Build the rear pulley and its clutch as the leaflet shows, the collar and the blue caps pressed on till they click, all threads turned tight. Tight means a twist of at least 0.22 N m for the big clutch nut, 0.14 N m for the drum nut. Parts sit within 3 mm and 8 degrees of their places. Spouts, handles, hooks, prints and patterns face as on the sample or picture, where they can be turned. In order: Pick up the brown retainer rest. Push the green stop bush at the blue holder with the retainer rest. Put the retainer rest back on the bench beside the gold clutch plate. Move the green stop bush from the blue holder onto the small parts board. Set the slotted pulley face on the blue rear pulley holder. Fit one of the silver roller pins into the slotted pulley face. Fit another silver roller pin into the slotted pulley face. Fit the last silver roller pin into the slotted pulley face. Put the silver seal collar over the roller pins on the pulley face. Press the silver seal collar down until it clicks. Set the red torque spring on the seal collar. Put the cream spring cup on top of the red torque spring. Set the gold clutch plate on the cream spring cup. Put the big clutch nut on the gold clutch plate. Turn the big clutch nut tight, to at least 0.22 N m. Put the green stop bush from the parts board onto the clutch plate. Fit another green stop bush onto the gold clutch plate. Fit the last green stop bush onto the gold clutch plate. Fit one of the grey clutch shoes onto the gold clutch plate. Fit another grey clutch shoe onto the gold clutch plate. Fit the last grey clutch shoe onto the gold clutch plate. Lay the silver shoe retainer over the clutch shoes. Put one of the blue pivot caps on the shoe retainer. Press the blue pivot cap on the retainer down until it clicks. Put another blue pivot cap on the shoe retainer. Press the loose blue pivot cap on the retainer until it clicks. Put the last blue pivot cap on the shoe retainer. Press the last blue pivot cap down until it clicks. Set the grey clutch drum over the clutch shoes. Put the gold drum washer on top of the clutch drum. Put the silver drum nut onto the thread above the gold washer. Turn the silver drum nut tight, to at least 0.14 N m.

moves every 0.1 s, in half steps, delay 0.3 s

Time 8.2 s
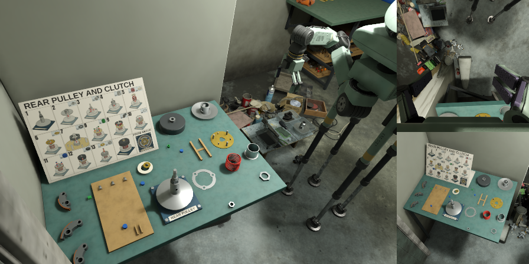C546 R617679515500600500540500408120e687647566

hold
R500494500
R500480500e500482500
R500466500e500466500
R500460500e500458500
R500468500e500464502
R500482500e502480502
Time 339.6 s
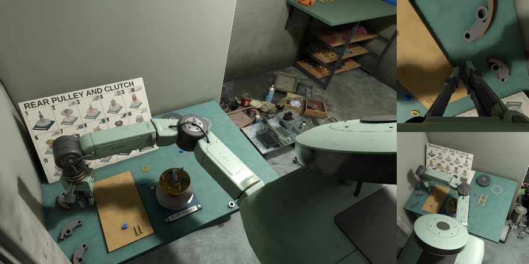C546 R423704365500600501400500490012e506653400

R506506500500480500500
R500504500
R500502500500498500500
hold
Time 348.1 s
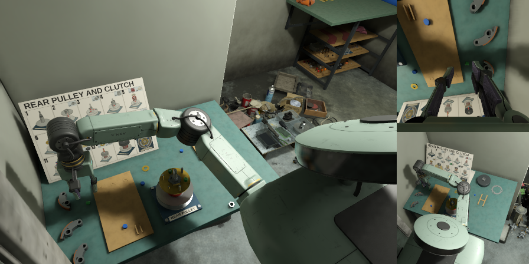C546 R425682364500600500404500470052e506643397

R500490500
hold
hold
R500500500
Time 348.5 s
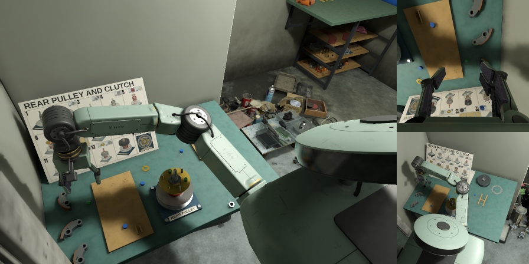C546 R425677364500600500404500471080e506640395

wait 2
R500498500500502500500
R498496501500502500460
R496506501500502500460
R496522501500504500460
R495536503500506500460
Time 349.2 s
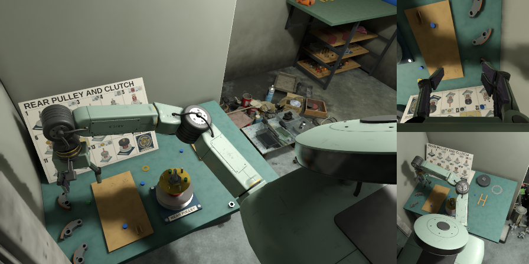C546 R424676364500600500404500471077e506640395

R495542503500506500460
R494546500500504500464
R494546500500504500500
R493546502500506500500
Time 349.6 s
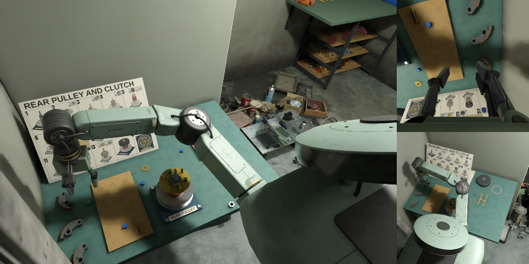C546 R423684364500600500403500475044e505643396

R493546502500506500500
R494544500500504500500
R494540500500504500500
R496530501500504500500
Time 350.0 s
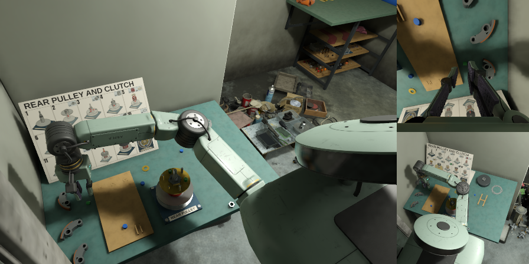C546 R422694365500600500402500479022e505648397

R498518501
R498508501
hold
R500500500
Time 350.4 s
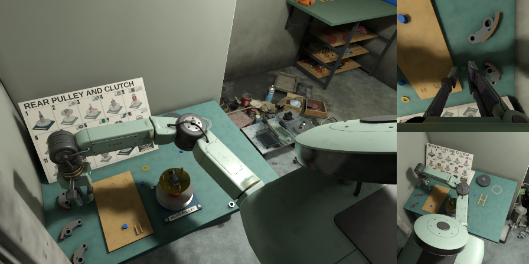C546 R421700365501600500402501481022e504651397

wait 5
R500506500
R500514500499496502500
R500524500499492502500
R501530498500492500500
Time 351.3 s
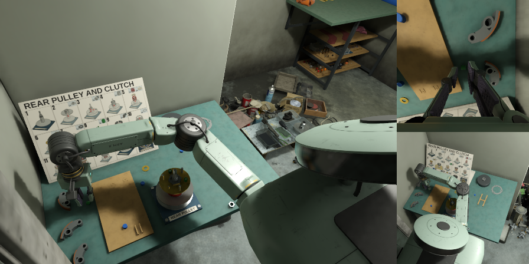C546 R421701365500600500402500481022e504652397

R499530498
R499524498500498500500
R500516500
hold
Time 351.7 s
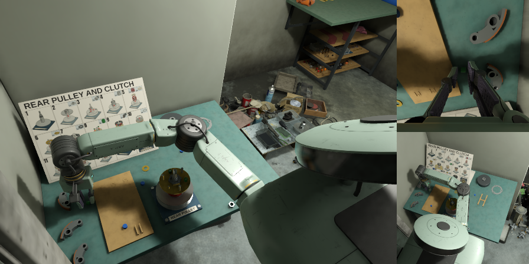C546 R421706365500600500403500476022e504655398

R500502500
R500500500500500500487
R500500500
hold
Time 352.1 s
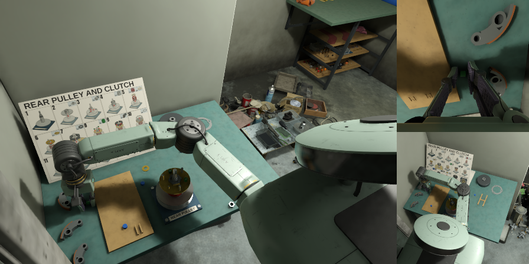C546 R421709365500600500403500476022e504656399

hold
hold
hold
R500500500500500500496
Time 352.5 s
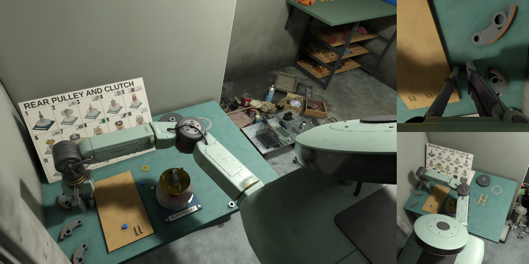C546 R421709365500600500403500476012e504656399

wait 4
R504492501500496500500
R508484500500490500500
R520478502500480500500
R529480502500474500500
R527490502498476499500
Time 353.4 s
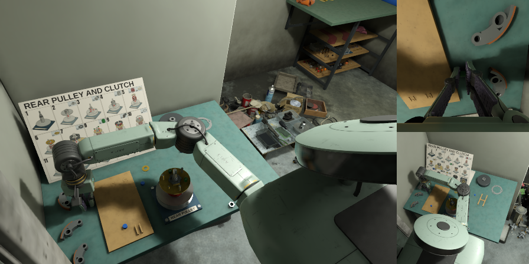C546 R421708365500600500404500474012e505655399

R518500501498482499500
R510504501501490498500
hold
hold
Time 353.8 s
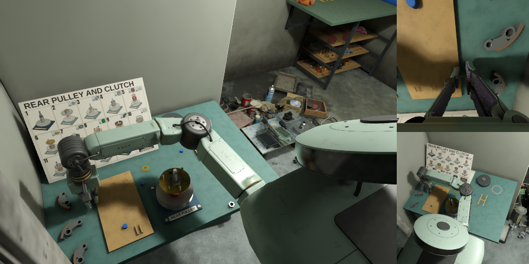C546 R426705365500600500410499457012e509654402

hold
hold
hold
hold
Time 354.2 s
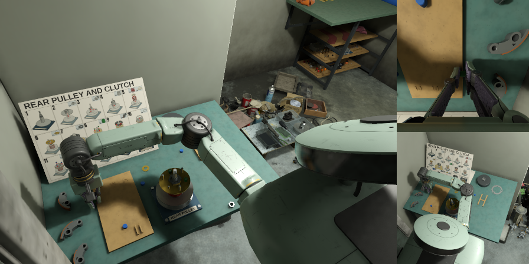C546 R427705365500600500411500455012e509654402

R498504499
R496508499
R496510499
R498508499
R500504500499500502500
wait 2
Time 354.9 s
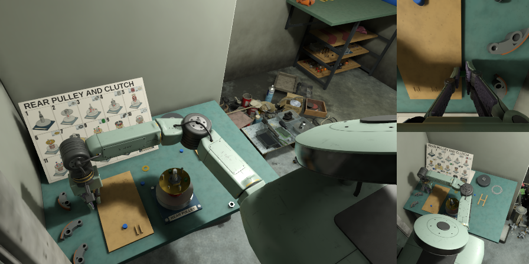C546 R427707365500600500411500455012e508655402

hold
R498500499500500500519
hold
R500498500
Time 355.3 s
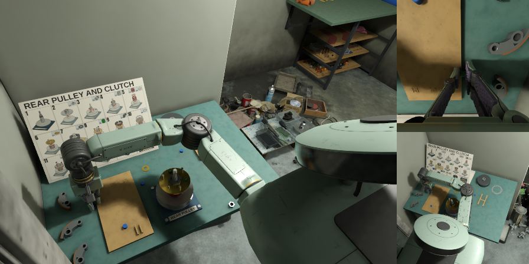C546 R427707365499600500411499455012e509655402

hold
hold
hold
hold
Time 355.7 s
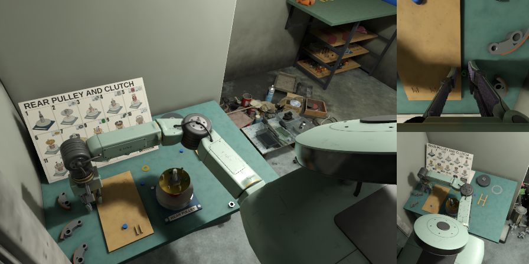C546 R426707365499600500411499455031e509655402

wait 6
R498500499
R495498496501500498500
R493498496
R493500496
R496504499
R498504499
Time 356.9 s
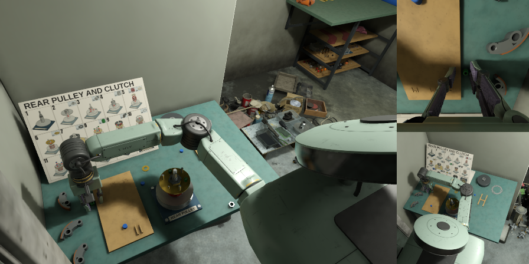C546 R426707364500600500411500455031e507655401

hold
R500500500500500500469
hold
hold
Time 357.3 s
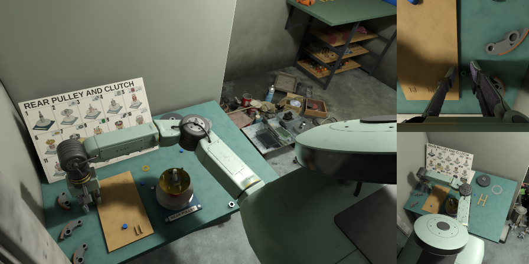C546 R425707364500600500411500455031e507655401

hold
hold
hold
hold
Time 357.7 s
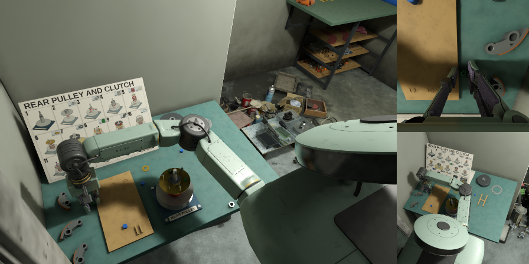C546 R425707364500600500411500455014e507655401

hold
hold
hold
R502492501
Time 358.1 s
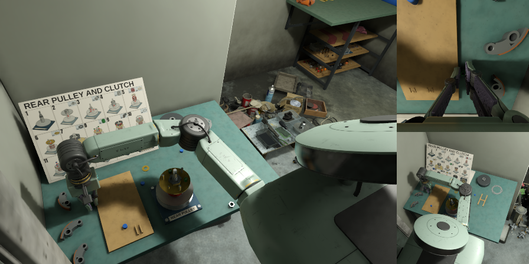C546 R425707364500600500411500455010e507655401

R508482500
R525470501500506500500
R544460501500512500500
R564454503500516500500
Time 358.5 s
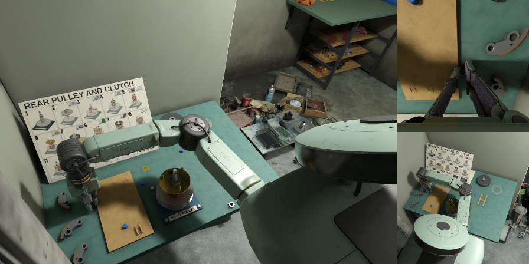C546 R425706364500600500411500455010e507654401

R580454504499520498500
R587458504499520498500
R589458502499522498500
R589458502499522498500
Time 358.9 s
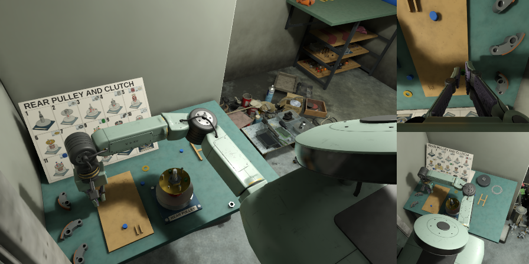C546 R437697365499600500407500464010e518648407

R589456504501522498500
R589458504501522498500
R589458502499522498500e570484517
R589458502499522498500
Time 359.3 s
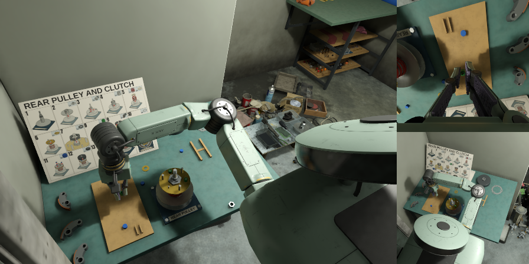C546 R456688365500600500402500480010e534643413

R589460504499522498500
R581470502499520498500
R568482502499516498500
R546496501499510498500
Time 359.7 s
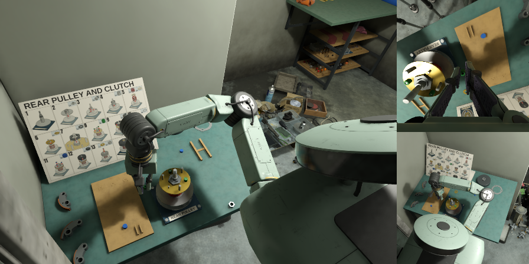C546 R476679366500600500400500496010e550638416

R527504502499506498500
R510504501
R502500501500502500500
R500500500
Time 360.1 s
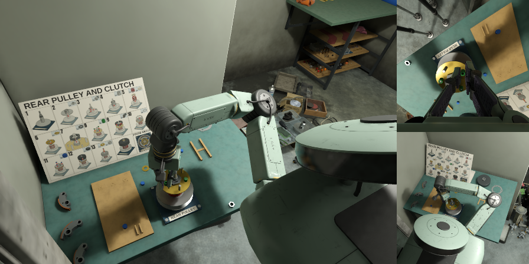C546 R489676366500600500400500507010e560638417

hold
hold
hold
hold
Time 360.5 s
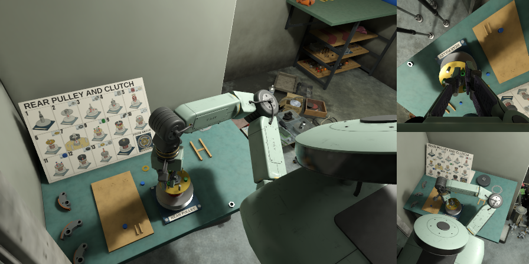C546 R490676366500600500400501508010e561638417

hold
R500502500
R501506498
R501510498
R498512499
R498514499
R500514500
R501516498
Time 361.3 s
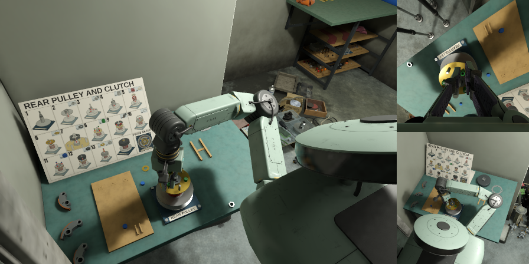C546 R490677366501600500400501508010e560639417

R501516498
R501512498
R501508498
hold
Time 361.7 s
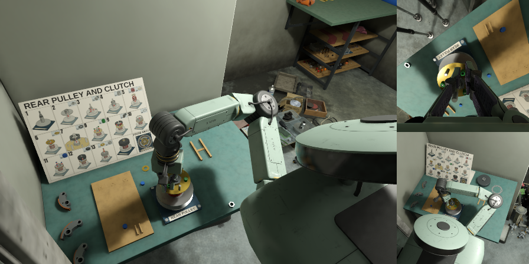C546 R489680366500600500400500508010e561640418

R501506498
hold
hold
R500500500500500500500
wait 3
R500500500500500500510
R500500500500500500507
hold
hold
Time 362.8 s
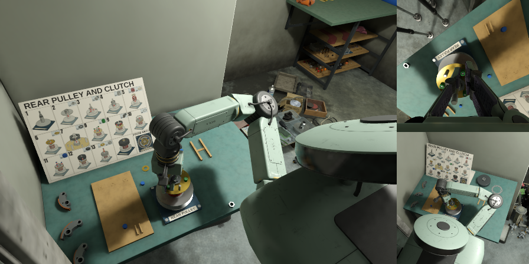C546 R489681366500600500400500508010e561640418

hold
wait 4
R501492498
R501480498
R501456498
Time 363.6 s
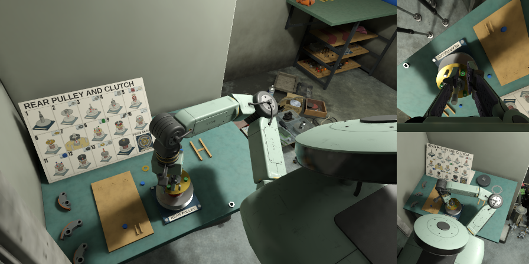C546 R489681366500600500400500508017e561640418

R497440497
R486446491
R472464483500500500521
R455494469
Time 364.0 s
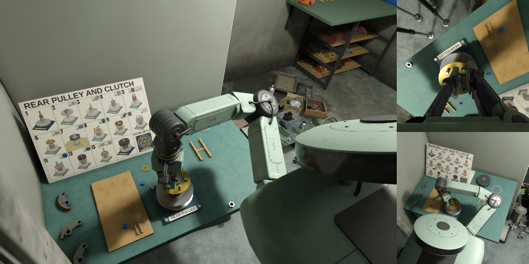C546 R490674366500600500400500508017e560636416

R438522458
R429538451
R425542450
R424544447
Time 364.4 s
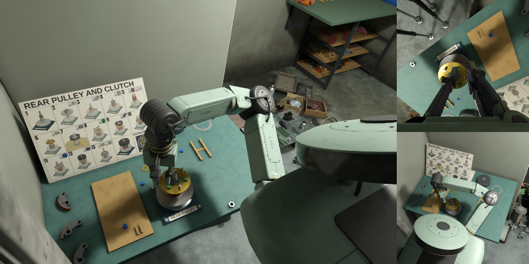C546 R482668361500600500400500508027e549631413

R426544448
R425544450
R423546449
R423546449
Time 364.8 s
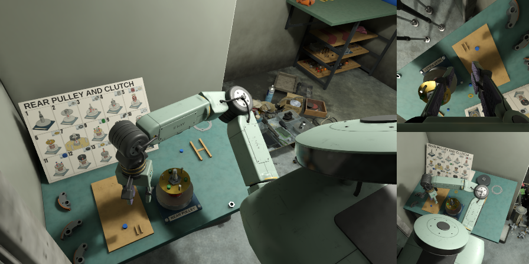C546 R465678350501600500400501508038e530631407

R426544448
R426544448
R425546450
R429544453
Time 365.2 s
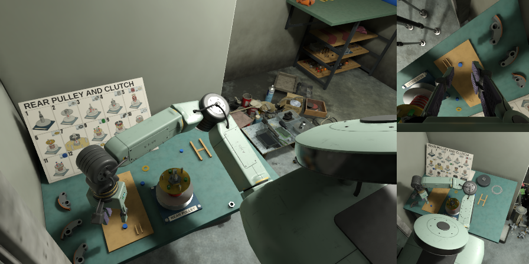C546 R449687338501600500400501508038e512634398

R436538457
R452530466
R469520478
R486508491
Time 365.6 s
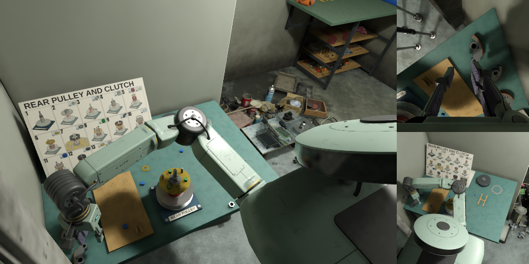C546 R433697328501600500400501508038e498640387

hold
hold
hold
hold
